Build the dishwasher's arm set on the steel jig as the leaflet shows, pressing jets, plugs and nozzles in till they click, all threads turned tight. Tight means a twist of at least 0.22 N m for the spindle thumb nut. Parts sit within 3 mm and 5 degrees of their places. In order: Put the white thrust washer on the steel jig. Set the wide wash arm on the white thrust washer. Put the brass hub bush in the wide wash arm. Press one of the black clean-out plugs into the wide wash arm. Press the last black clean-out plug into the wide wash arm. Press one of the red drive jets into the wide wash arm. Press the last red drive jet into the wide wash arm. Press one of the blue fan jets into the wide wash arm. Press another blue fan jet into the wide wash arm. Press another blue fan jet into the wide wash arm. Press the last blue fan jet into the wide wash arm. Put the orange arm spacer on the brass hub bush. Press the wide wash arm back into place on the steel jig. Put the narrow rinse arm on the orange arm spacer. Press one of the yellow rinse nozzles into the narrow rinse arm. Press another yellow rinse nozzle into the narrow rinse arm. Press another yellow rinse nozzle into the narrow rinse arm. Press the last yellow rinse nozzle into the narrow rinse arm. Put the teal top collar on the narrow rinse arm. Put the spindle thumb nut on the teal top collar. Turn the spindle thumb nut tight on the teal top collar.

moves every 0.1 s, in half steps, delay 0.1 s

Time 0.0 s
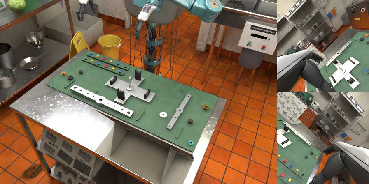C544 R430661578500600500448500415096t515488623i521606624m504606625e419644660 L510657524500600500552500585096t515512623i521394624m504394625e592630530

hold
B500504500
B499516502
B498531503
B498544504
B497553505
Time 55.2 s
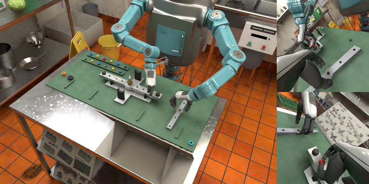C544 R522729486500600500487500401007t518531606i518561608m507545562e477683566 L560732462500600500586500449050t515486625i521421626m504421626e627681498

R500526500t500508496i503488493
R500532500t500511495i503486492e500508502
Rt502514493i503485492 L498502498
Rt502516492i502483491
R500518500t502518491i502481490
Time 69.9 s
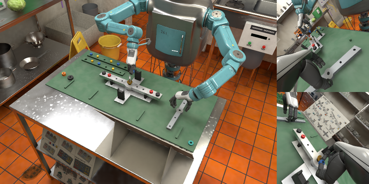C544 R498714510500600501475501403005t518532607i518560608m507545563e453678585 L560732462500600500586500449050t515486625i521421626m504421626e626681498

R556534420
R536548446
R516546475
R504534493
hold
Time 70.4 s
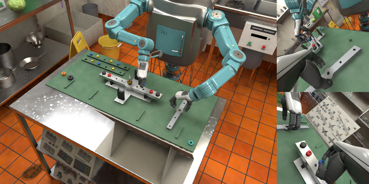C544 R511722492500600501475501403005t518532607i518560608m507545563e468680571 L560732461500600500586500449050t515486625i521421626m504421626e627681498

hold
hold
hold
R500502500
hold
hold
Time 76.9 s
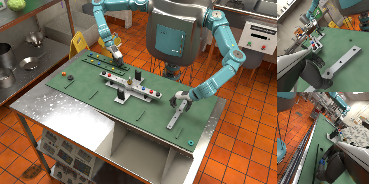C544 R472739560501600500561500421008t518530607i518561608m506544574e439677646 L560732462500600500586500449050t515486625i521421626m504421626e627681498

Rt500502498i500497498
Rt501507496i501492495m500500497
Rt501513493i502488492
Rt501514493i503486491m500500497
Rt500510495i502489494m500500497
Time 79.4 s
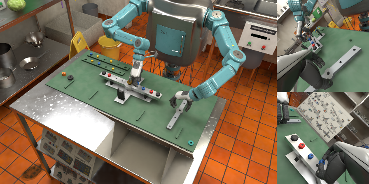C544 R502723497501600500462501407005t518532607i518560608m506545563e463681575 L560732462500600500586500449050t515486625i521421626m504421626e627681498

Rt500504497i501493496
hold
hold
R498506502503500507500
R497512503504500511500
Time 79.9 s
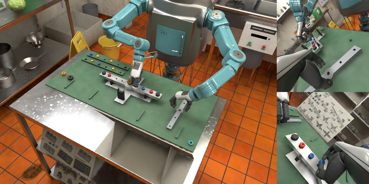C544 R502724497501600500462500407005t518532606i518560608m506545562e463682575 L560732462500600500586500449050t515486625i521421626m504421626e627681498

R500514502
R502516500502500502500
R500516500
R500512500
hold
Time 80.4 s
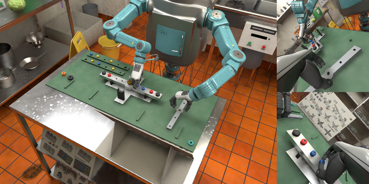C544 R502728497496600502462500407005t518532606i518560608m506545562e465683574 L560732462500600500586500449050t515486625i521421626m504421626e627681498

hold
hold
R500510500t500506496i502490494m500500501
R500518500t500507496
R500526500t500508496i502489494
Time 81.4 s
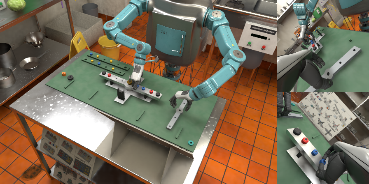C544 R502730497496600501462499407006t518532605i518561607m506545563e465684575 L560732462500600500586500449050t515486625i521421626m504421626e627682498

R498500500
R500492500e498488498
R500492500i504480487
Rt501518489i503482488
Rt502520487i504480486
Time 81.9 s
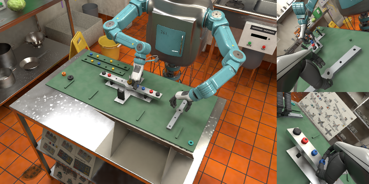C544 R502729497496600502462500407005t518532607i518560608m506545563e465683574 L560732461500600500586500449050t515486625i521421626m504421626e627682498

hold
R500496500
hold
hold
hold
R500500500t502515492i503485491
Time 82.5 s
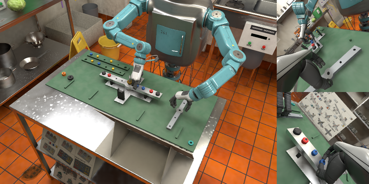C544 R502729497496600502462500407005t518532607i518560608m506545563e465683575 L560732461500600500586500449050t515486625i521421626m504421626e627681498

R500502500t500504498i501495498
Rt500499500i500501500
R500496500t500498500
R500478502t500498500i500502500
R495456505t500497500i500503499
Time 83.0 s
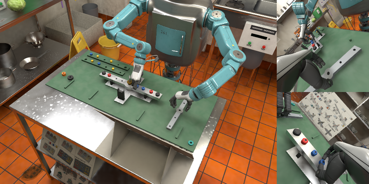C544 R502728497496600502462500407007t518531607i518562608m506545563e465683575 L560732462500600500586500449050t515486625i521421626m504421626e627681498

R479436522t499494500i499507500m500499502
R458428542i499507500m500499506
R437442564t499497499e438470558
R424462580500500498500m500500506e430480581
R418484587m500500506e428492597
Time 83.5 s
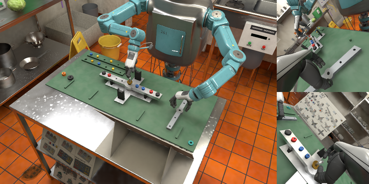C544 R492713507496600501462500407017t517525606i517569608m506544568e456676581 L560732461500600500586500449050t515486625i521421626m504421626e627681498

R416498588500500498500e436498607
R416508588500500498500
R415514590m500500501
R416522588500500498500
R418528587501500496500
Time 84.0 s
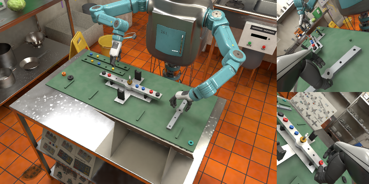C544 R470713531497600500462499407017t517525606i517569608m506544574e440675610 L560732462500600500586500449050t515486625i521421626m504421626e627681498

R418532585
R419536583500500498500
R424544580
R426550576
R439554565
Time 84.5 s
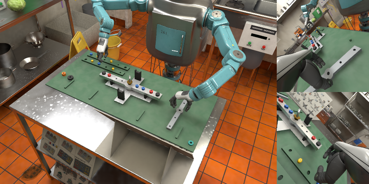C544 R449723553499600500463500407017t517525606i517569608m506544574e438673643 L560732462500600500586500449050t515486625i521421626m504421626e627681498

R455552548
R474546527500500498500
R487534512
R497520503
hold
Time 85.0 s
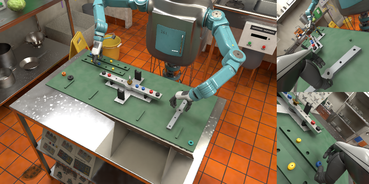C544 R440735562500600501463501407017t517525606i517569608m506544574e441671655 L560732462500600500586500449050t515486625i521421626m504421626e627681498

hold
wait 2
R500508498498502502500t501505501i501495500
R500518498
R500520500t500504500i500495500
R500516500i500495500
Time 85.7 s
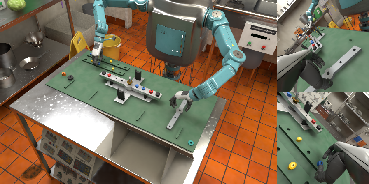C544 R440737561499600499462499408011t518528607i518566608m506544574e441671655 L560732462500600500586500449050t515486625i521421626m504421626e627681498

Rt500501500i500495500
Rt500502500i501495500
Rt500503500i501494500
Rt500501498i500497498
Rt501507496i501492495m500500498
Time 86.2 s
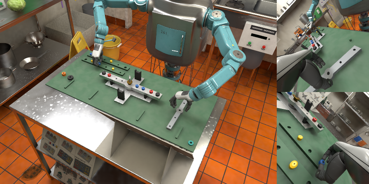C544 R440739561500600499462499408006t517531607i518560609m506544574e441672655 L560732462500600500586500449050t515486625i521421626m504421626e626681498

Rt502513493i503488492m500500497
Rt502515493i503487492m500500497
Rt501516493i502484491m500500497
Rm500500497
R502492498t503515492i498484490m500500497
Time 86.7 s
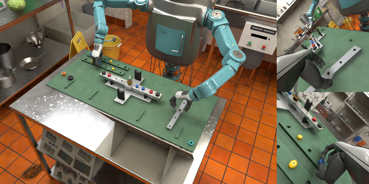C544 R440739562499600499462499408004t517532606i523559608m506544570e441672655 L560732462500600500586500449050t515486625i521421626m504421626e626681498

R502474498m500500497
R514460481
R534460454500502500500m500500497
R554466428500504500500e483520419
R569468408500506500500
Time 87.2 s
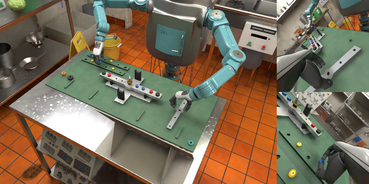C544 R444732557500600499461499408004t518532607i519560609m507544566e440673651 L560732462500600500586500449050t515486625i521421626m504421626e626681498

R577470398500508500500m500501498
R581474397500510500500
R581480397500510502500
R582482395500508502500
R576486402500508500500e540508371
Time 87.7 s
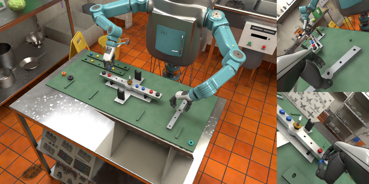C544 R464725531500600500455500411005t518532607i519560609m507545563e439680618 L560732462500600500586500449050t515486625i521421626m504421626e627681498

R570490413500506500500e544500391
R553496434
R534504456
R517508477
R508506491
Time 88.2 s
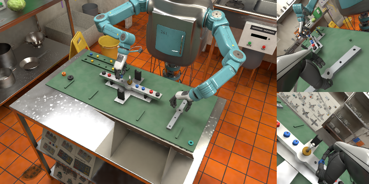C544 R479723511499600500451500413005t518532607i519560609m507545563e449682592 L560732461500600500586500449050t515486625i521421626m504421626e627681498

hold
hold
hold
hold
R498506502497502497500
R498512502495502495500
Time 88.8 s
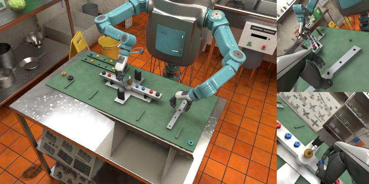C544 R480724510500600500451499413005t518532607i519560609m507545563e450682591 L560732462500600500586500449050t515486625i521421626m504421626e627681498

R498516500497500495500
R500516500
R500514500
R500510500
R500506500
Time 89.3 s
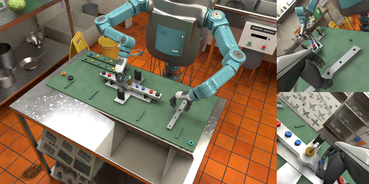C544 R480728510502600498450499413005t518532607i519560609m507545563e450685593 L560732462500600500586500449050t515486625i521421626m504421626e627681498

hold
hold
hold
R500510500t503520488i504479485
R500518500t502521487i504478484
R500526502
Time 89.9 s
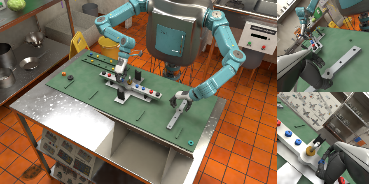C544 R480728510502600497451498413005t519532607i518560609m507545563e450685593 L560732462500600500586500449050t515486625i521421626m504421626e627681498

R500532502
hold
hold
R498522500
R498514500
R498504500
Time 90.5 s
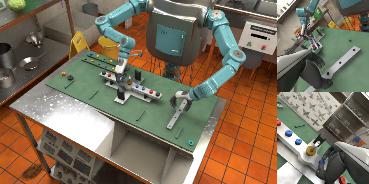C544 R480729510502600496451498413005t519532606i518560608m507545563e450686594 L561732462500600500586500449050t515486625i521421626m504421626e627682498

R498496500
R500496500
R500496500
hold
hold
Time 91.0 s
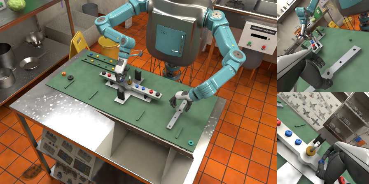C544 R480729510502600498450499413005t519532607i518560609m507545563e450686593 L560732461500600500586500449050t515486625i521421626m504421626e627682498

hold
R500500500t501512494i502488493
Rt500500499i500499500
R498502500t500499500i500501500
R498500502t500498500i500502500
R497488503t500497500i500502499
R494474509t500497500i500503500e491480506
R479474532t499493500i499509499m500499504
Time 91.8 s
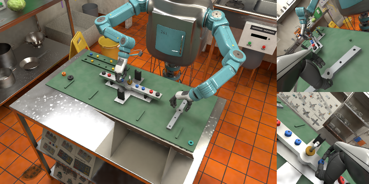C544 R480728510502600498450499413008t519530607i518562609m507545563e450685593 L560732462500600500586500449050t515486625i521421626m504421626e627681498

R459482559t499495500i499507499m500498507
R442494582502500500500t499498500m500498507
R433498592m500500506
R430502598m500501504
R430506600502500500500m500501503
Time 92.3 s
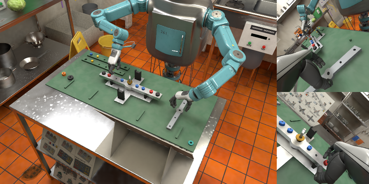C544 R468723526502600498450499413016t518525607i517569608m507543571e441681611 L560732462500600500586500449050t515486625i521421626m504421626e627681498

R430508600e486468624
R428508599502500500500e496460624
R430510600502500500500
R430512600
R430512598502500500500
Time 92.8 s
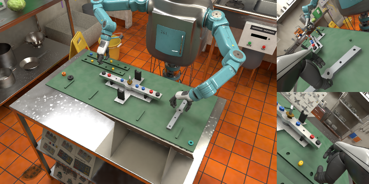C544 R449725553501600499451499413016t517525607i517569608m506544574e438673645 L560732462500600500586500449050t515486625i521421626m504421626e627682498

R430514598
R430518596502500500500
R431520594
R440520581
R453520566
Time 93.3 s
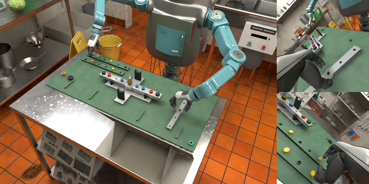C544 R431730578500600500451500413016t517525607i517569608m506544574e447661670 L560732462500600500586500449050t515486625i521421626m504421626e627682498

R471522541
R485524521
R494516509
hold
hold
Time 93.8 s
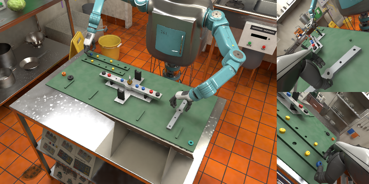C544 R424735588501600500451500413016t517525607i517569608m506544574e451658675 L560732462500600500586500449050t515486625i521421626m504421626e627682498

hold
hold
R500510498502500502500t500505499i501495500
R500518498
R500520498500502500500i500495500
R500516500t500502500i500495500
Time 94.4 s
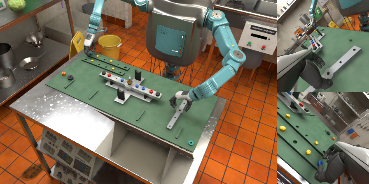C544 R424737588500600501451500413011t517528606i518566608m506544574e450658674 L560732462500600500586500449050t515486625i521421626m504421626e627682498

R500510500i500495500
Rt500502500i501495500
Ri501495500
Rt501503498i501496497m500500499
Rt501508496i501492495m500500497
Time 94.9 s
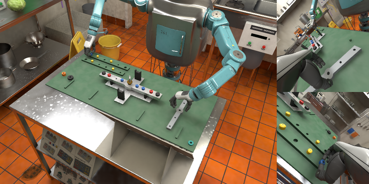C544 R424739588500600500450500413006t517531607i518560609m507544574e450659673 L560732462500600500586500449050t515486625i521421626m504421626e627682498

Rt501513493i502488492
Rt501512494m500500497
Rt500509496i502489495m500500497
Rt500506497i502492496m500500497
R500490500m500500497
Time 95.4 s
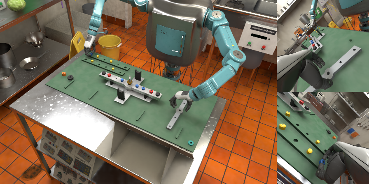C544 R424739588500600500450500413005t518532606i518560608m507544570e450659673 L560732462500600500586500449050t515486625i521421626m504421626e627682498

R500474498m500500497
R512464482m500500497
R528464457
R546468430i501491496m500500497
R558472410
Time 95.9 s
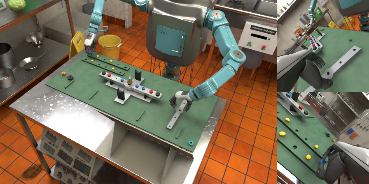C544 R426733584500600500450500413005t518532606i519560608m507544565e449659673 L560732462500600500586500449050t515486625i521421626m504421626e627682498

R567474398
R570476394t500508496i501490494m500501499
R570478394t501509495i502488493e464546390
R570480394t501511495i503487493e473538380
R568482394500498502500t501512494i503486492
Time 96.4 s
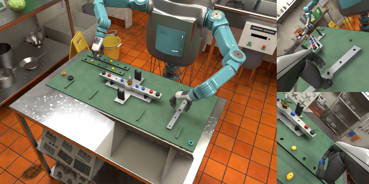C544 R444726558500600500450500413005t518532606i518560609m507545562e439671651 L560732462500600500586500449050t515486625i521421626m504421626e627682498

R570486394
R570488394t500507496i499491494
R570490394t501506497i499492495
R566494402e527510381
R557498414
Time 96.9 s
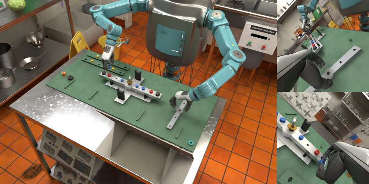C544 R462722530499600501450500413005t518532607i518560608m507545562e439680616 L560732462500600500586500449050t515486625i521421626m504421626e627681498

R542506435t501508496i502490495
R527514461t501509495i502489494
R512514480
R504508493t500506497i501492496
hold
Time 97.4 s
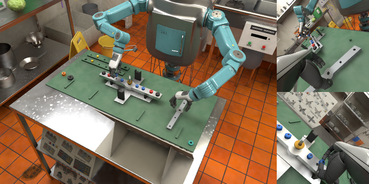C544 R472724515499600500451500413005t518532607i518560609m507545562e446682599 L560732462500600500586500449050t515486625i521421626m504421626e626681498

hold
hold
hold
R500506502500500498500
R498512502
R498516502
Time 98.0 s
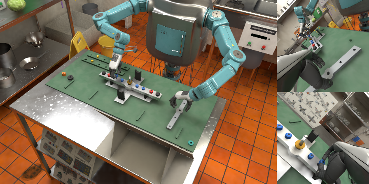C544 R472725515500600500451500413005t518532607i518560609m507545562e446682599 L560732462500600500586500449050t515486625i521421626m504421626e626681498

R500516500
R500514500
R500510500
R500506500
hold
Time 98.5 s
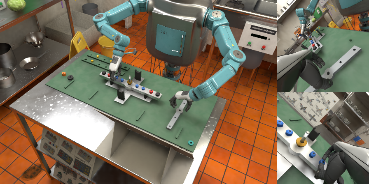C544 R472728515500600500451500413005t518532607i518560609m507545562e446684600 L560732462500600500586500449050t515486625i521421626m504421626e627681498

hold
R500510500t500507496i502490494
R500518500t500509495i502489493
R500524500t500510495i502487493
R500530500t500512494i503485492
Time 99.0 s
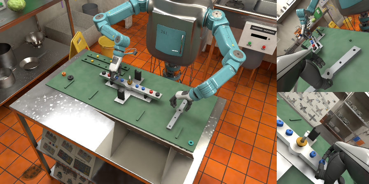C544 R472729515500600499451499413005t518532606i518560608m507545562e446685600 L561731462500600500586500449050t515486625i521421626m504421626e626681498

R500530500t501515492i503484491
R498526502t502517491i504482490
R500520500t501519490i503480489
R500510500t502521489i503478487
R498502500
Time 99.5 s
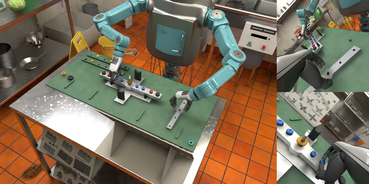C544 R472729515500600499451499413005t517532606i518560608m507545562e446685600 L561732462500600500586500449050t515486625i521421626m504421626e626681498

R498494500t503521488
R500492502
Rt502520487i504480486
Rt502521487
R500496500t503522486i505479484
